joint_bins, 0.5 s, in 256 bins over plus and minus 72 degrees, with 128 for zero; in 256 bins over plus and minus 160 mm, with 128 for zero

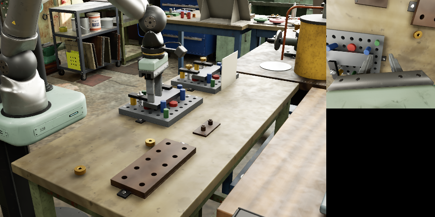R joints -1 20 20 109 -8 52 13, 485 139 92, 0 0 -100, 20 -98 0, 45. Torso joints 462. Base. Camera 1055 -666 483, -51 76 -40, 83 55 -2

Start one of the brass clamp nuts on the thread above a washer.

149 139 128 117 124 129 96 104 128 128 128 128
